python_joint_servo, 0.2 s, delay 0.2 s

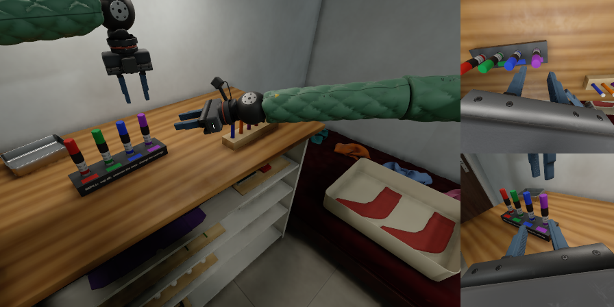R joints 100 37 -103 114 -26 8 -66, 708 134 141, 11 96 -24, 99 -9 8, 40. L joints 119 50 -105 104 109 -92 -101, 747 259 199, -1 0 -100, 45 -89 0, 40. Torso joints 442. Base. Camera 150 0 436, 80 -1 -60, -1 -100 0
right.servo_j([1.739, 0.640, -1.799, 1.988, -0.460, 0.145, -1.153])
right.gripper.move(0.040)
left.servo_j([2.071, 0.869, -1.840, 1.824, 1.901, -1.609, -1.758])
left.gripper.move(0.040)
torso.move(0.442)
base.move(0.000, 0.000, 0.000)

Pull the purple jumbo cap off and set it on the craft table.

right.servo_j([1.789, 0.462, -1.979, 2.045, -0.327, -0.474, -1.123])
left.servo_j([2.042, 0.870, -1.828, 1.834, 1.886, -1.594, -1.859])
